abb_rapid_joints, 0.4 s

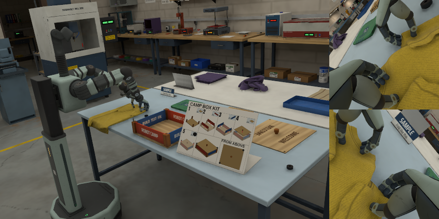R joints 105 17 44 87 28 10 -28, 584 -87 814, -8 9 -99, 98 18 -7, 27, tips 12 19 104, 18 59 105, 3 59 105, -11 59 102. L joints 96 15 50 68 17 -12 -65, 608 34 814, -7 -8 -99, -71 71 0, 32, tips 12 -17 104, 18 -62 105, 3 -61 105, -11 -62 102. Torso joints 707. Base. Camera -663 -1948 1613, 58 74 -34, 76 -64 -10
T_ROB_R: MoveAbsJ [104.9,17.4,43.5,86.7,27.7,10.3,-27.8], vmax, fine, tool0;
T_ROB_R: g_MoveTo 27.2;
T_ROB_R: Set_thumb [12.4,19.1,104.4];
T_ROB_R: Set_index [17.8,59.1,105.2];
T_ROB_R: Set_middle [3.1,58.9,104.7];
T_ROB_R: Set_ring [-10.9,59.2,101.8];
T_ROB_L: MoveAbsJ [96.2,15.1,50.0,68.4,17.0,-12.2,-65.1], vmax, fine, tool0;
T_ROB_L: g_MoveTo 31.5;
T_ROB_L: Set_thumb [12.5,-17.3,104.4];
T_ROB_L: Set_index [17.8,-61.8,105.3];
T_ROB_L: Set_middle [3.2,-61.0,105.1];
T_ROB_L: Set_ring [-10.7,-61.9,102.0];
Set_torso [706.5];
Set_base [0.0,0.0,0.0];

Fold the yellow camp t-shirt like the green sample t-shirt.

T_ROB_R: MoveAbsJ [104.9,17.6,43.4,87.4,27.8,10.6,-27.7], vmax, fine, tool0;
T_ROB_R: g_MoveTo 14.9;
T_ROB_R: Set_thumb [12.4,25.3,104.5];
T_ROB_R: Set_index [17.8,51.3,105.2];
T_ROB_R: Set_middle [3.1,52.6,104.8];
T_ROB_R: Set_ring [-10.9,52.9,101.8];
T_ROB_L: MoveAbsJ [96.0,15.0,50.0,68.1,17.1,-12.4,-65.1], vmax, fine, tool0;
T_ROB_L: g_MoveTo 32.6;
T_ROB_L: Set_thumb [13.4,-16.3,104.4];
T_ROB_L: Set_index [18.1,-62.1,105.2];
T_ROB_L: Set_middle [2.6,-62.1,105.3];
T_ROB_L: Set_ring [-10.5,-61.5,101.9];
Set_base [-0.2,0.1,0.0];
